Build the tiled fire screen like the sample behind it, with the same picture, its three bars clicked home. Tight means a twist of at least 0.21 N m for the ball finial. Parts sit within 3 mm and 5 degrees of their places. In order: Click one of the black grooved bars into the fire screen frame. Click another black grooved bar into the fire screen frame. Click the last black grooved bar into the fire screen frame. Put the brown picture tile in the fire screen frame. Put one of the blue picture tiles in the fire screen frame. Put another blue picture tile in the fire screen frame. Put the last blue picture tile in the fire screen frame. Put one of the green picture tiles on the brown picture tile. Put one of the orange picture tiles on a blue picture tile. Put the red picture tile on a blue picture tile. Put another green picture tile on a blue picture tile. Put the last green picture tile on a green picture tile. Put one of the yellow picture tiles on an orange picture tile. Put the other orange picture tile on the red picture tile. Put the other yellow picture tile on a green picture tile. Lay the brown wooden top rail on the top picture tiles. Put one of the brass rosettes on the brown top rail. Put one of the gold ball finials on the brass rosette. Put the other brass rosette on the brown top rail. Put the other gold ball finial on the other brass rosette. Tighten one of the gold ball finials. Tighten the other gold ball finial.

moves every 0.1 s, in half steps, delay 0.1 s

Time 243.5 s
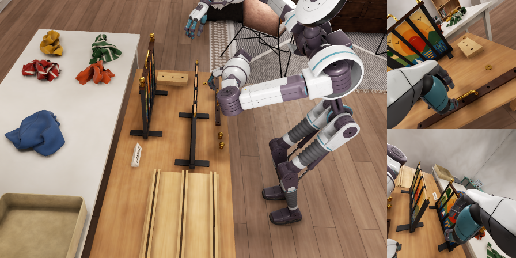C543 R519754722489599488436483425041t521527653i530588655m506588654e630728812 L557837714500600500600500496034t521469653i530415655m506415655e561775600

hold
hold
L500518500t500497500i500502500m500502500e513528496
L498536500t500495500i500505500m500505500e528558492
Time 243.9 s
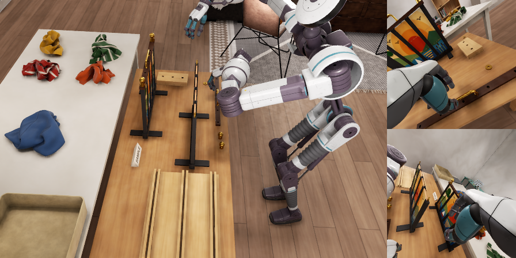C543 R519754722488599488436483425041t521527653i530588655m506588654e630728812 L557837714500600500600500496034t521469653i530415655m506415655e561775600

L500550498t500494499i500503499m500502499e536576490
L498550498502498500500t500499500i500501500m500501500e538570492
L500544500t500499500i500501500m500501500e534558493
L500532502t501491498i500506499m500504499e527542496
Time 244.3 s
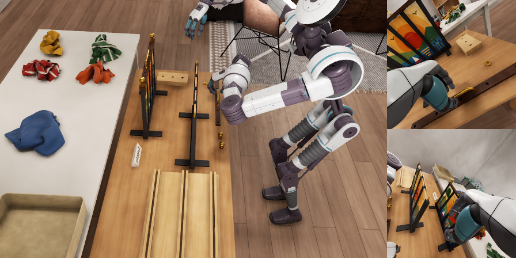C543 R519754722489599488436483425041t521527653i530588655m506588654e630728812 L557846714501600500600499496025t521464653i530419654m506418654e567788598

L500518500t500500501i500500501m500501500e514524498
Lt500498500i500501500m500501500
Lt499505501i500498501m500499501
L500500500t500499500i500502500m500501500
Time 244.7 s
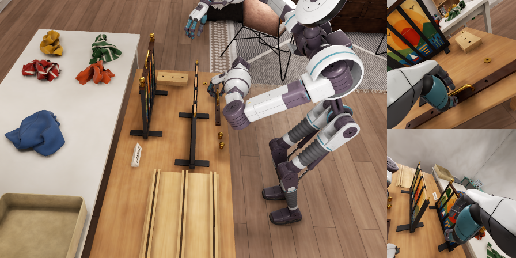C543 R519754722488599488436483425041t521527653i530588655m506588654e630728812 L557850714500600501600500497021t522462653i530421654m506420654e571794598

Lt500496500i500505500m500505500
Li500506500
Lt500496500i500505500m500505500
Lt500496500i500505500m500505500
Li500506500m500505500
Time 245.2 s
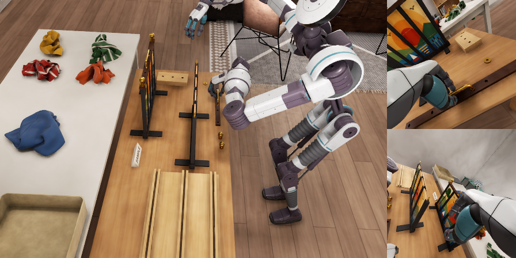C543 R519754722488599488436483425041t521527653i530588655m506588654e630728812 L557850714500600501600500497013t522458653i530426655m506425654e571794597

Lt500501500i500506500m500505500
Li500501500m500505500
Lt500495499i500504499m500501500
Lt501485496i500509497m500502498
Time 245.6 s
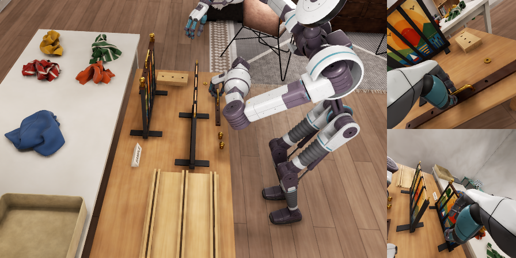C543 R519754722488599488436483425041t521527653i530588655m506588654e630728812 L557850714500600501600500497008t522459653i530431655m506430655e571793597

Lt502477493i500514495m500504497
Lt502476491i499516493m500507496
Lt502476491i499517493
Lm500508497
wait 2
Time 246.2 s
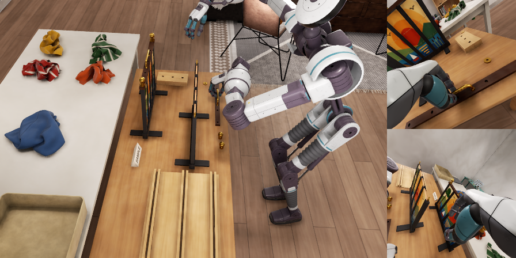C543 R519754722489599488436483425041t521527653i530588655m506588654e630728812 L557850714500600501600500497004t522455653i530431655m505430654e571794597

L500486500e510514500
L500472500e516524501
L500458500e510516502
L500452500e497496504
L500454500
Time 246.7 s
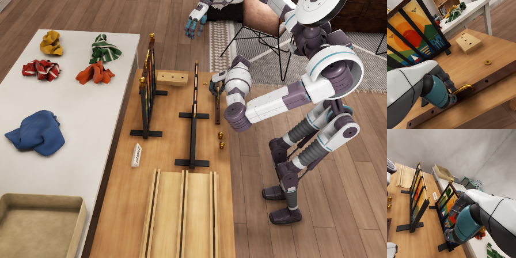C543 R518754722489599488436483425041t521527653i530588655m506588654e630728812 L557846714501600501600499497004t521455653i530431655m505430655e573797597

L500466500
L500482500
hold
hold
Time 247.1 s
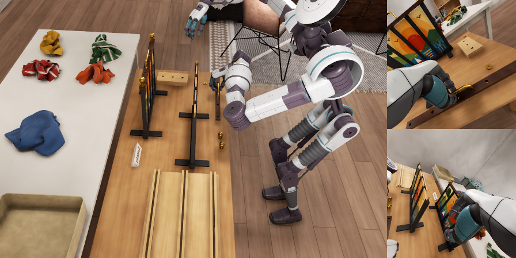C543 R519754722489599488436483425041t521527653i530588655m506588654e630728812 L557839714500600501600500497004t521455653i530431655m505430655e571795598

hold
L504482487
L507462471
L507438448e485478457
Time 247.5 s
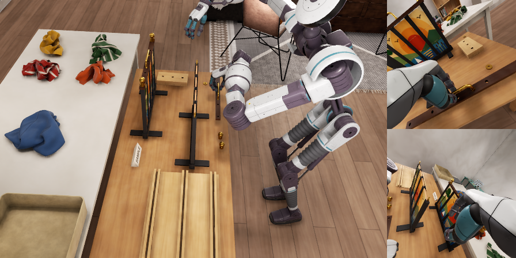C543 R518754722489599488436483425041t521527653i530588655m506588654e630728812 L557838714500600501600500497004t521455653i530431655m505430655e571795597

L507422434e480472448
L504410426e479466442
L503410423e472446438
L499408425e452400433
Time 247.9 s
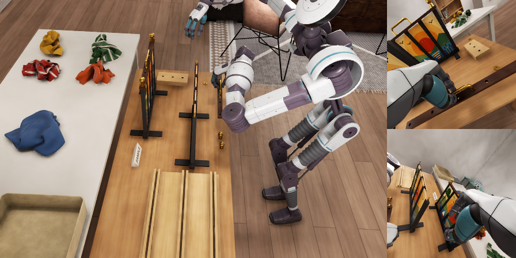C543 R519754722489599488436483425041t521527653i530588655m506588654e630728812 L559824702500600501600500497004t521455653i530431655m505430655e568790588

L495406424e443362430
L490408425e446340426
L486408425e458330422
L484408424e473320418
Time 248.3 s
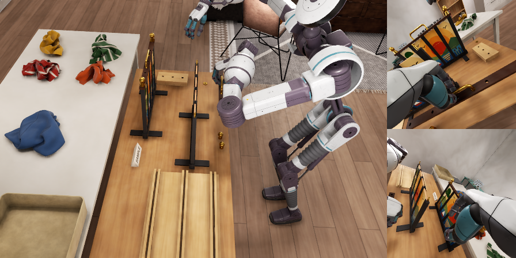C543 R518754722488599488436483425041t521527653i530588655m506588654e630728812 L557806687500600501600500497004t521455653i530431655m505430655e558766573

L483406422e493342420
L478406423e510388418
L476410425e520428416
L472410424e526444417
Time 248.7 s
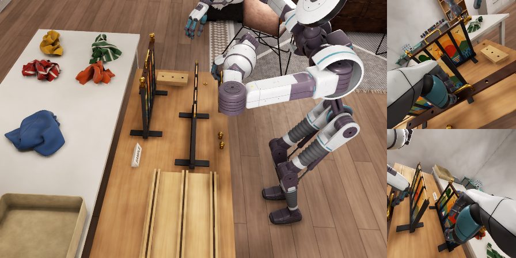C543 R519754722488599488436483425041t521527653i530588655m506588654e630728812 L554788672500600501600500497004t521455653i530431655m505430655e556737557

L470412424e530446418
L468412424e534452419
L468412426e537454423
L466414425e541456426
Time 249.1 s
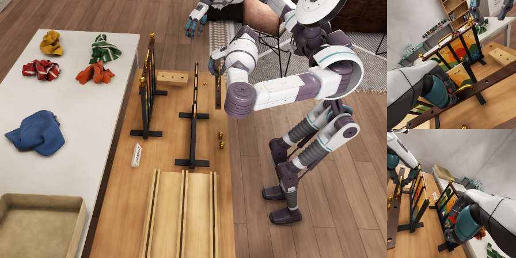C543 R518754722488599488436483425041t521527653i530588655m506588654e630729812 L548771656501600501600500497004t521455653i530431655m505430655e562727540

L462418427e542458430
L458420424e544466434
L454424425t503477492m501508496e546468435
L449436431
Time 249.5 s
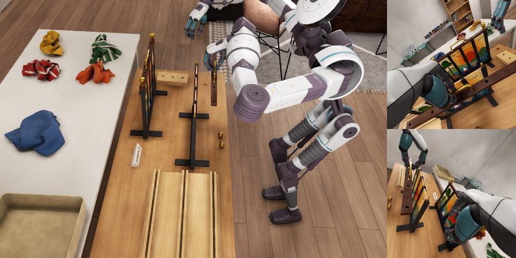C543 R519754722489599488436483425041t521527653i530588655m506588654e630729812 L540754642501600501600499497004t521455653i530431655m505430655e570719526

L447454440
L447480456
L446502473
L444526482
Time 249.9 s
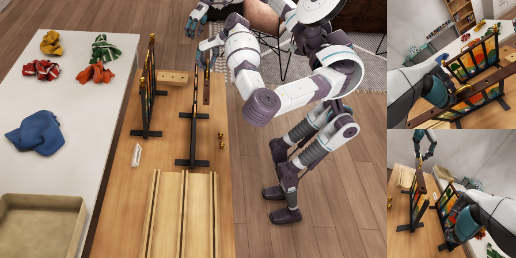C543 R519754722488599488436483425041t521527653i530588655m506588654e630728812 L529744629501600501600499497004t522456653i530432655m506431654e576716517

L445540487
L463544492e501526494
L483538495e503516494
L496522499
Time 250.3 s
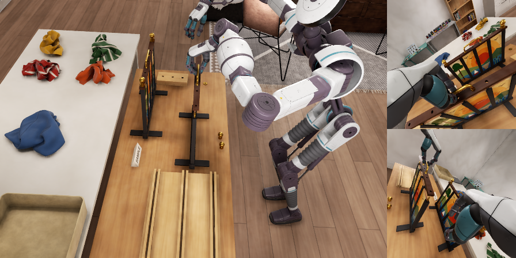C543 R518754722489599488436483425041t521527653i530588655m506588654e630728812 L519751627501600501600499497004t522456653i530432655m506431654e577721516

hold
hold
hold
hold
